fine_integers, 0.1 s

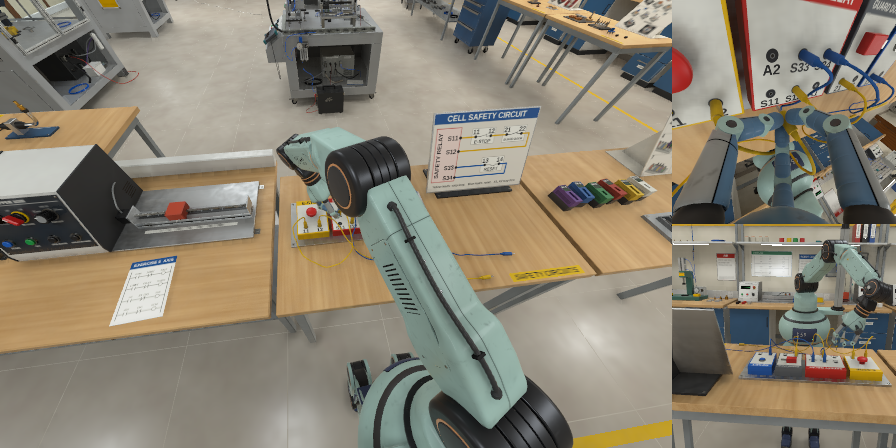R 524 126 111, -23 -45 -86, -39 -76 51, 7, tips 0 -9 143, 12 4 143, -12 4 143. Base. Camera 45 200 716, 58 -8 -81, -14 -99 0
52407,12589,11072,25423,-6169,-1661,700,0,-947,14254,1226,367,14346,-1158,394,14336,0,0,0

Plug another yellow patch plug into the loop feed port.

52619,12276,9640,25165,-6242,-1737,0,0,-794,14241,382,221,13918,-321,224,13939,-2,-4,-1
